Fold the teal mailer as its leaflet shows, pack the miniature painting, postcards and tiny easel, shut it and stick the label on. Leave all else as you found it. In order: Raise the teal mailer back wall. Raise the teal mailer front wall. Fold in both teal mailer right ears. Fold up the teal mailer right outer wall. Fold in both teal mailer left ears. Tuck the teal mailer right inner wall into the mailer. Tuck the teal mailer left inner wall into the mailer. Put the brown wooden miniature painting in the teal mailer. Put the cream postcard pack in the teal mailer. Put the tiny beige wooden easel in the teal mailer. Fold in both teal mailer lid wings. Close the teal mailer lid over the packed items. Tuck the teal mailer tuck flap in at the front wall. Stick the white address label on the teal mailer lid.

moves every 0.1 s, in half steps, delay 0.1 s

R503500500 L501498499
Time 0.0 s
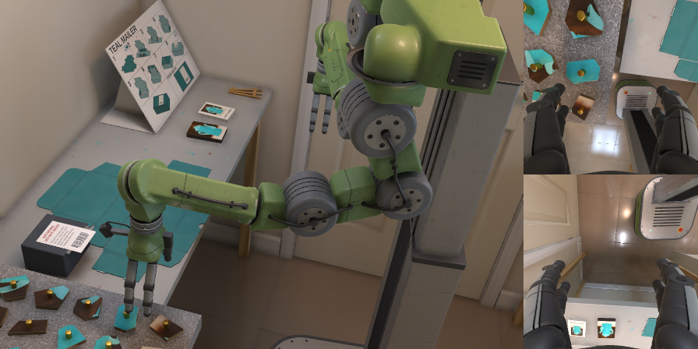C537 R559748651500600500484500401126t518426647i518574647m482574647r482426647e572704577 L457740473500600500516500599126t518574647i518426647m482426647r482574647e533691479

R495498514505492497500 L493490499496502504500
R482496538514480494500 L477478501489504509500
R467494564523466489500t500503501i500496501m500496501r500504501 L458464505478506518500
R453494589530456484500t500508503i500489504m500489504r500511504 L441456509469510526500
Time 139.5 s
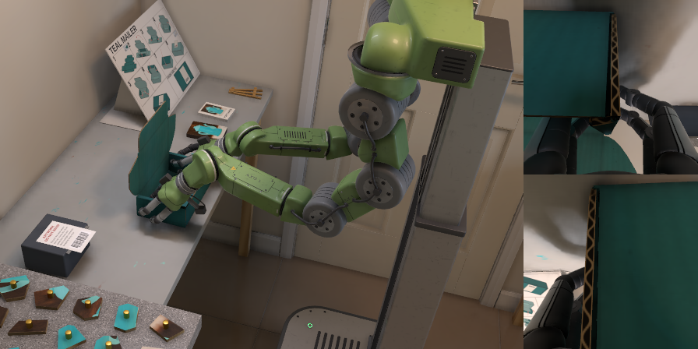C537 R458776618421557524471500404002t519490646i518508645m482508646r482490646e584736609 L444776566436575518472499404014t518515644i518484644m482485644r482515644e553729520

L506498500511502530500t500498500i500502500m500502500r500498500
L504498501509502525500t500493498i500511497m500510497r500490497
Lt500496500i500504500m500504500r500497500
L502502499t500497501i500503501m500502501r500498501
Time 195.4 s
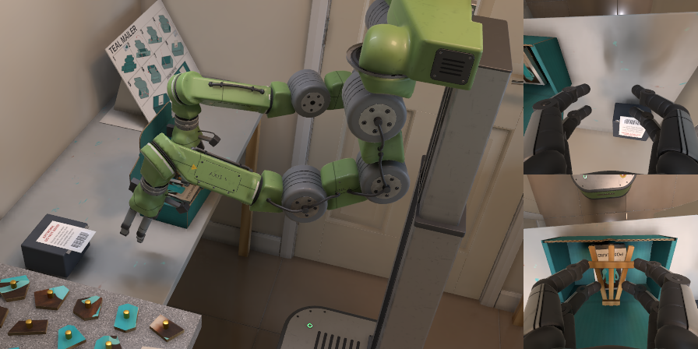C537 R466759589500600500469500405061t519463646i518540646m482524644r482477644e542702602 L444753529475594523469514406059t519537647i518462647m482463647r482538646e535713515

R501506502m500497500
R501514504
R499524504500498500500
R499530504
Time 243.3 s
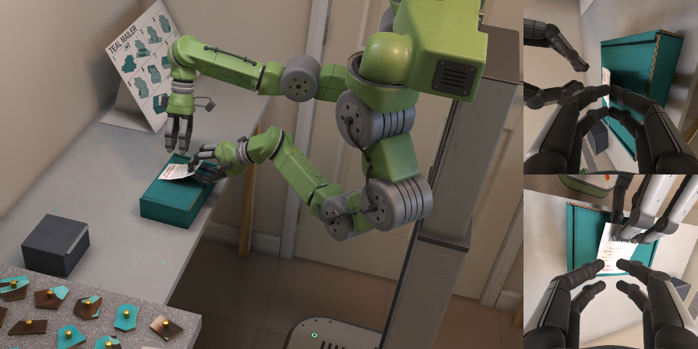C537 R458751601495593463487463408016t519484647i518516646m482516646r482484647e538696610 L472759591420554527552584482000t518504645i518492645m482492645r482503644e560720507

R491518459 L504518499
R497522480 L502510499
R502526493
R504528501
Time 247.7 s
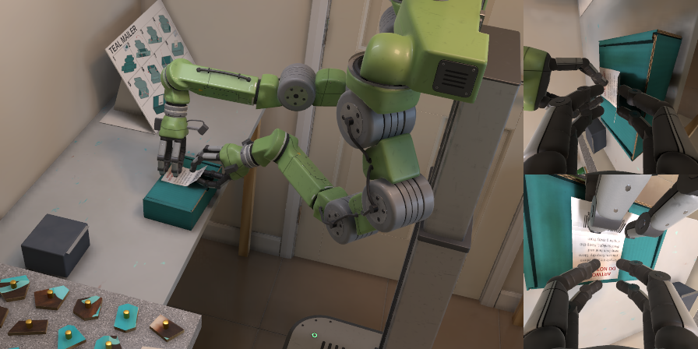C537 R455762593494593463487463408022t518478648i518516646m482516646r482479648e535700606 L475759590421554527552584483020t518518646i518482646m482482647r482518646e561721506

Rt500496501r500493501
Rt500498501r500496501
R505514503t500507498i500494498m500495498r500508497
R508522504t500512496i500488496m500489496r500516495
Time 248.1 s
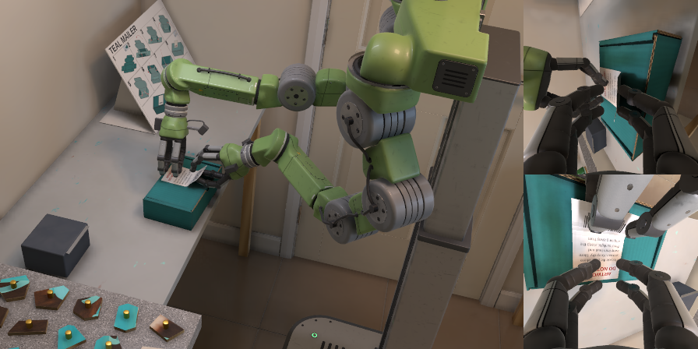C537 R455762593494593464488463408021t518479648i518516646m482516646r482479648e535701606 L475759590421554527552584483020t518518646i518482646m482482647r482518646e561721506

R511532501t500513495i500485494m500485494r500518493
R512534498t500506498i500492497m500491497r500511496
R512530498t500498502i500499500m500499500r500501500
R511528496t500494504i500503501m500502501r500496503
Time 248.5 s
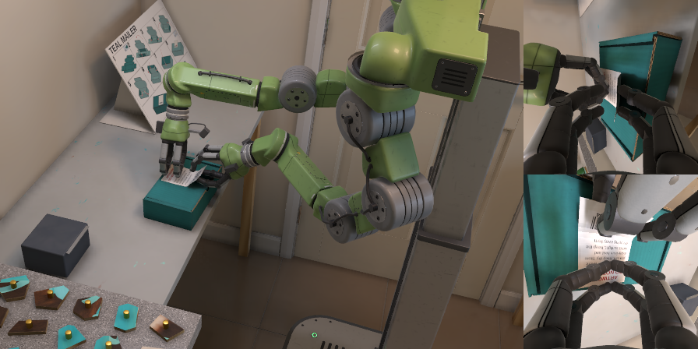C537 R456765595493593463488463408000t518495641i518507643m482508644r482496641e536702607 L475759591421554527551584482020t518518646i518482646m482482647r482518646e561720506

R509528495t500492505i500503501m500503501r500493504 L501500497
Rt500491505i500503501m500503501r500492504 L501500497
Rt500490506i500503501m500503501r500490505 L506498498
Ri500503501 L509496497
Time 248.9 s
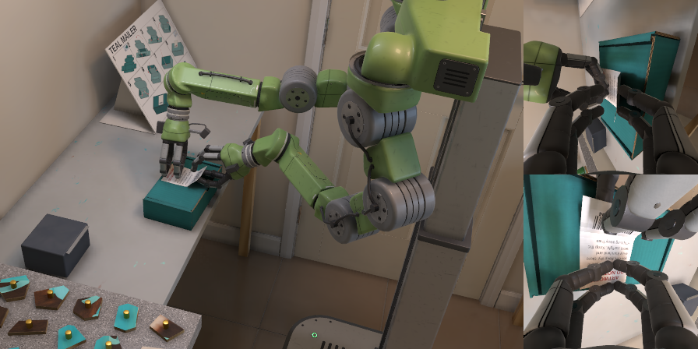C537 R456766595493593463488463408000t518496640i518511645m482511645r482497641e536702607 L476759590420554527551584482020t518518646i518482646m482482647r482518646e562720505

Rt500489506m500502501r500489505 L511494494
Ri500502501m500502501 L509496495
L506498498
hold
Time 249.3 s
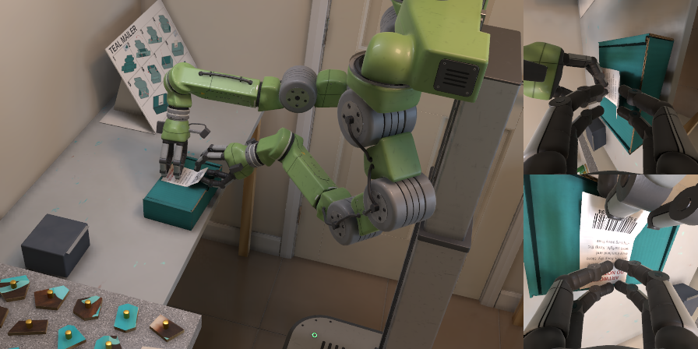C537 R456766595493593463488463408001t518496640i518513646m482513646r482497641e536702607 L478758589421554527551584482020t518518646i518482646m482482647r482518646e562720504

Ri500501500m500501500r500489505
L497500499
Rt500488506
Rm500501500r500488505
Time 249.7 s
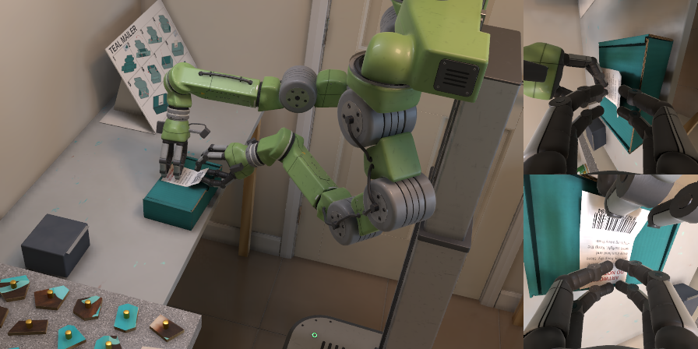C537 R456765595493593463488463408002t518496640i518514646m482514646r482497641e536702607 L478758589420554527551584482020t518518646i518482646m482482647r482518646e562720504

hold
L497502497
hold
L497502499
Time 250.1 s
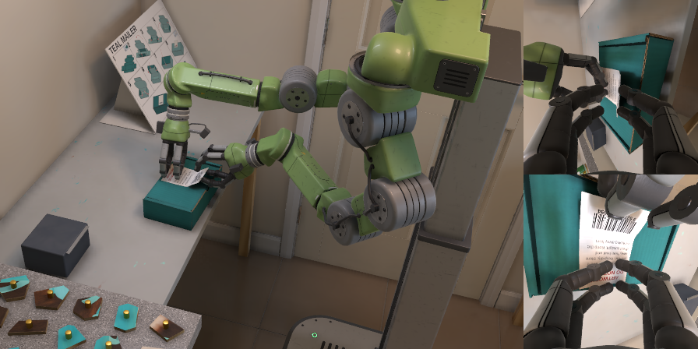C537 R456765595493593463488463408003t518496640i518514646m482515646r482496641e536702607 L478758589420554527551584482020t518518646i518482646m482482647r482518646e562720504

hold
hold
R510516492 L503496491497496497500t500501500i500498500m500498500r500501500
R510504492 L510492480495492491500t500503500i500496500m500496500r500503500
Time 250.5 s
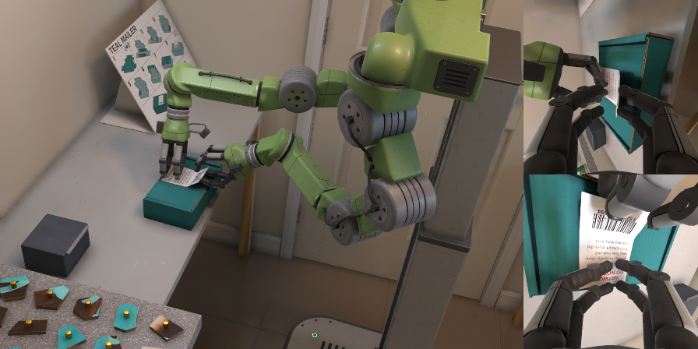C537 R456765595493593463488463408003t518495641i518514646m482515646r482496641e536702607 L478758589421555526552584482020t518518646i518482646m482482647r482518646e562720504

R509490495 L515488468491488486500r500503500
R509480497r500492504 L513486458490486482500t500503500r500503500
R509482497504502499500i500501500 L503482457489490480500t500503500i500497500m500497500r500503500
R510488499510506499500t500497501i500503501m500502501r500496501 L488482458491496478500t500503500i500497500m500497500r500503500
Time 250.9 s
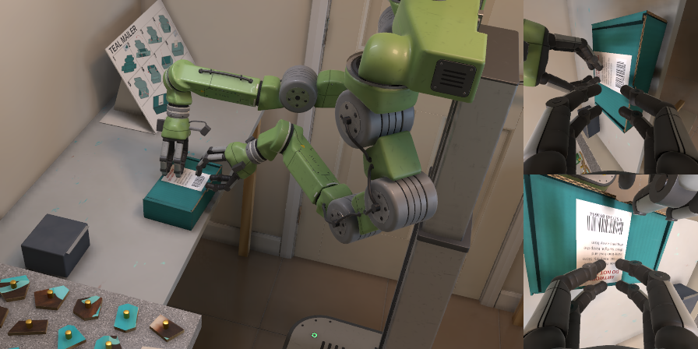C537 R457762594494593464487463408013t518485646i518515646m482515646r482486646e537702606 L480756581425565516562576482027t518521646i518479646m482479647r482521646e563718503

R514496497522510497500t500497501m500503501 L475484458491500478500t500503500i500497500m500497500r500503500
R518502496530514494500t500497500i500504500m500504500r500496500 L465486459491502478500t500503500i500497500m500497500r500503500
R522502495532516494500t500497500i500503500m500504500r500496500 L461488460491502478500r500503500
R522502497532516496500m500502500r500498500 L460486461491502480500t500503500i500497500m500497500r500503500
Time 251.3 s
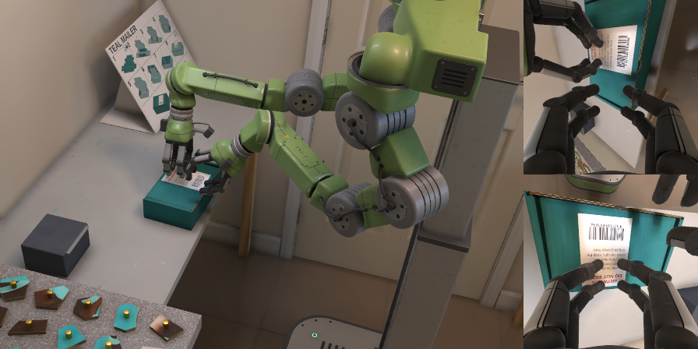C537 R460762594495598481478480404020t518482647i518518646m482518647r482482646e540702603 L474753572437577512574563477034t518525646i518475646m482475647r482524646e562714504

R523502499528514497500t500498500i500503500m500502500r500497500 L457484460491504480500t500503500i500497500m500497500r500503500e471492527
R521502499523510499500t500498500 L456486458491506480500i500497500m500497500r500503500e463496527
R516514499515506499500 L454486458491506480500t500503500i500496500m500496500r500504500e458492527
R510524499m500501500 L457486460494508481500
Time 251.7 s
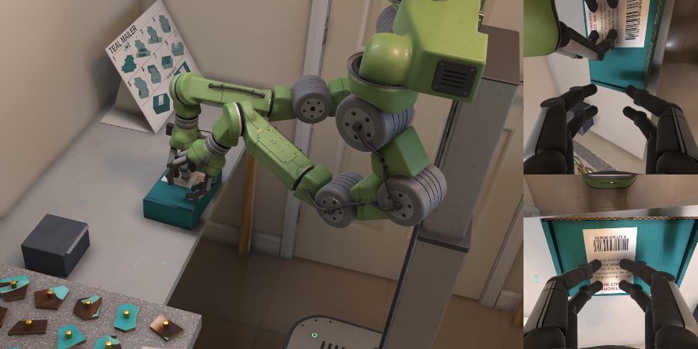C537 R464763594495600500469499405025t518479647i518521646m482520647r482479646e544703597 L465750563451587509582549470040t518528646i518472646m482472647r482528646e556712510

R506528500 L456486462498510482500t500505500i500495500m500495500r500505500
R506528500e500506500 L456488462498510482500t500503500i500497500m500497500r500503500e446494516
R506526500i500500501e503510501 L454490465501510483500t500505500i500495500m500495500r500505500e445494512
R508518499t500502500i500497500m500496499r500503499e504510501 L456492468501512485500t500502500i500497500m500497500r500503500e448486507
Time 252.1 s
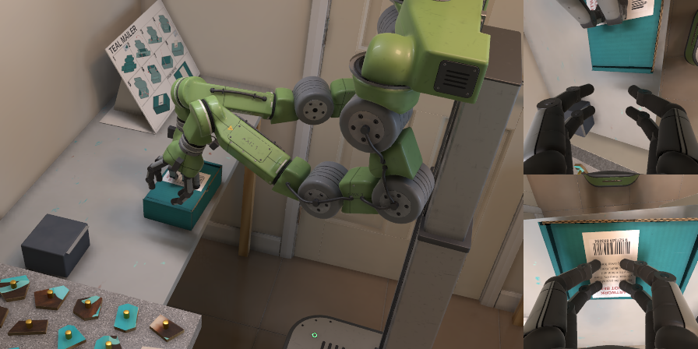C537 R465764594495600502469500405026t518479646i518521646m482520646r482479646e544704597 L456748555464593510585537463049t518532646i518468646m482468647r482532646e546709514

R512504498t500506498i500492498m500491497r500509497e508506499 L463490470502512487500t500504500i500495500m500495500r500505500e453484503
R518492496t500510497i500486496m500485495r500515495e513506500 L471490476503508489500i500497500m500497500r500503500
R530488490m500489496e525508498 L484492482504506492500t500503500i500497500m500497500r500503500
R542492486t500495502i500507502m500508503r500493503 L494494489501504496500
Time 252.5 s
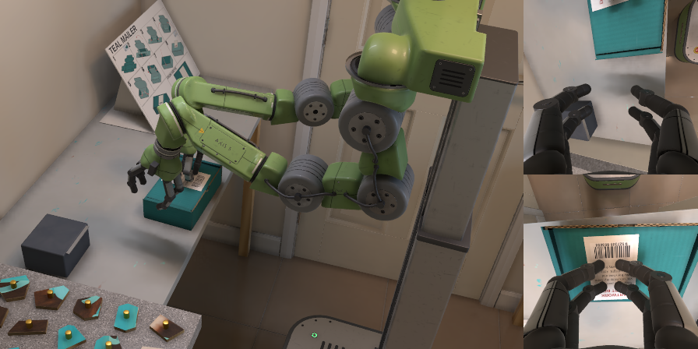C537 R466764594496600501469500405010t518486644i518512643m482510643r482489643e546705597 L448746549475596515586529457057t518536646i518463646m482463647r482537646e535706515

R534502489i500511504 L501496496
R520512496t500492503m500512504 L502498499500500500500
R506522500
R502528499
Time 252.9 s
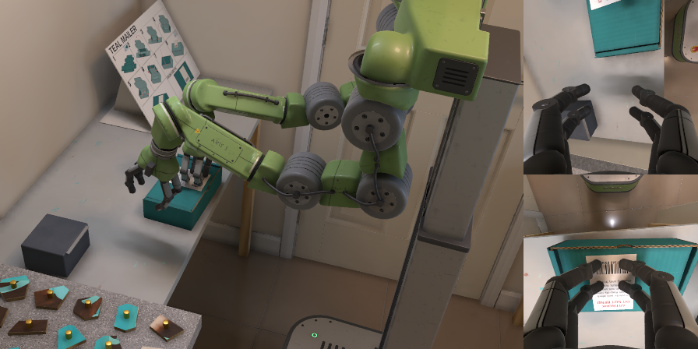C537 R472765592495600501469500405023t518480646i518519646m482520646r482481646e552707596 L448746548476596515585528456059t518537646i518462646m482462647r482538646e533705515

R503530501
R503530501i500503501r500498501
Rm500502501
Rm500503501
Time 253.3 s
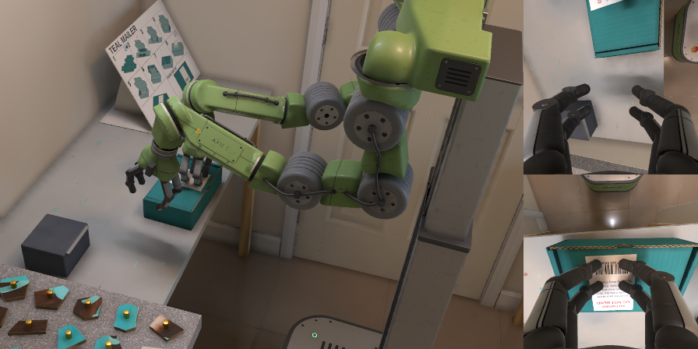C537 R472765592495600502469500405024t518480646i518519646m482520646r482480646e551707596 L448746548476596515585528456059t518537646i518462646m482462647r482538646e533705515

Ri500504502
hold
Rt500498501r500497501
Rt500498502i500505502m500504501
hold
Ri500506503m500504502 L497502503
Rm500504502r500496502
hold
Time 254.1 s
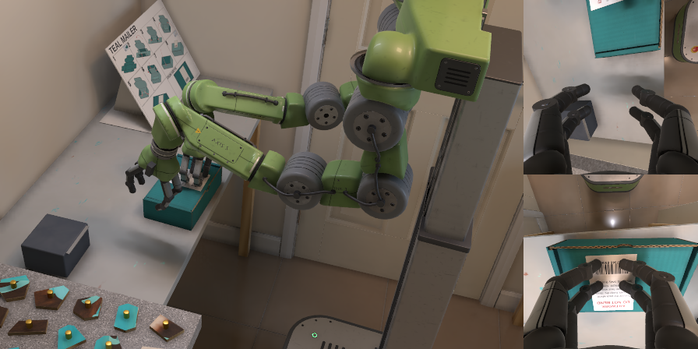C537 R472765592496600502469500405024t519480646i518520646m482520646r482480646e551707596 L448746548476596515585528456059t518537646i518462646m482462647r482538646e533705515

Rt499497502i500506503m500505502
Ri500507503
R504522501
R504508501r500496501
R503490501i500508502m500505501r500496501
R503468501t500497501
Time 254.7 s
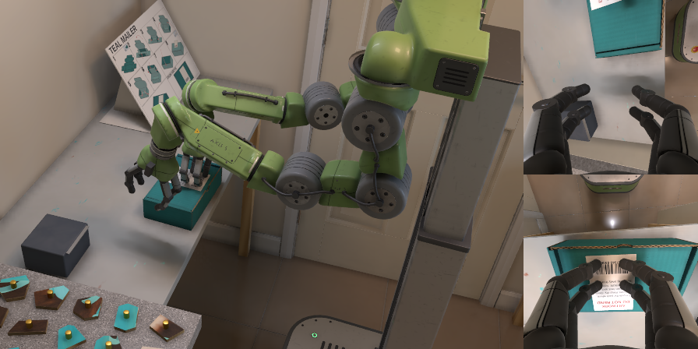C537 R472764592496600501469500405026t518479648i518521647m482522647r482478647e551707596 L447746548476596515585528456059t518537646i518462646m482462647r482538646e533705515

R505450509499500503500t500498499i500505500r500498499
R513450527498500507500t501499499i500499499m500499499r500500499
R520456553497500511500t500498499i500499498m500501499r500498499
R523460575497500516500t500496499i500501499m500503499r500497500 L503498501
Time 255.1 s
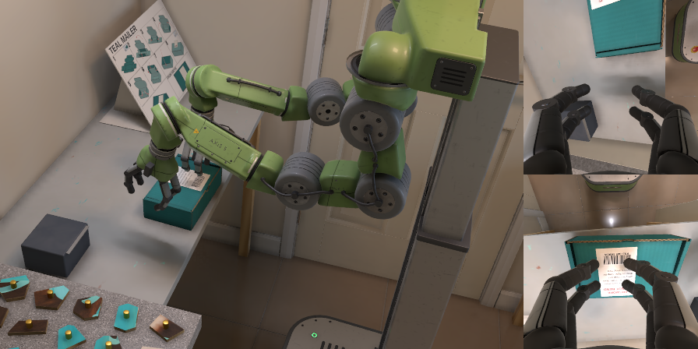C537 R473755596493600500469498405034t518476647i518526648m482524647r482476647e554704597 L447746548476596515585528456059t518537646i518462646m482462647r482538646e533705515

R525466587497500518500r500496500
R526468590498500520500t500494500i500506500m500506500r500494500
R526470590498502520500t500496500i500504500m500504500r500496500
R526474590498502520500t500492500i500508500m500508500r500492500
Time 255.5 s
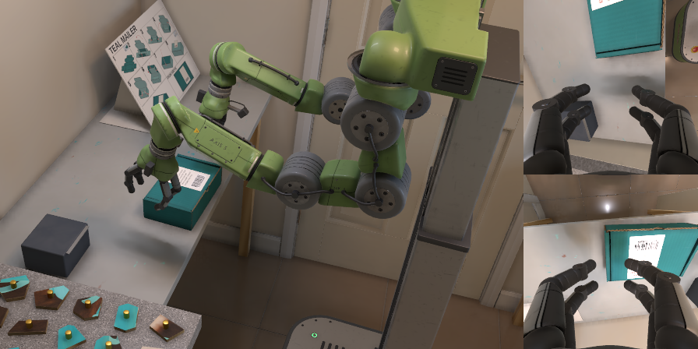C537 R479747617477597498469490405044t518470647i518530647m482530647r482470647e566707604 L447746548476596515585528456059t518537646i518462646m482462647r482538646e533705515

R524478578499500517500t500496500i500504500m500504500r500496500
R519484557500500513500t500494500i500507500m500507500r500493500
R511490534499500509500
R504498513
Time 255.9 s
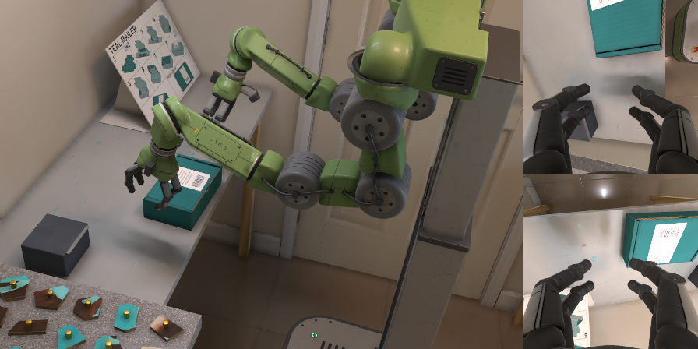C537 R482743630467594497470486405055t518464647i518535647m482535647r482465647e571709606 L447746548476596515585528456059t518537646i518462646m482462647r482538646e533705515

R501500502
hold
hold
hold
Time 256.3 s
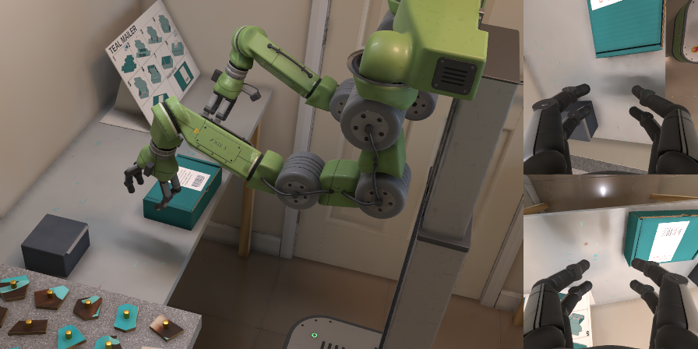C537 R482743631467594496471486405059t518463647i518538647m482538647r482462647e572709607 L447746548476596515585528456059t518537646i518462646m482462647r482538646e533705515

hold
hold
hold
hold
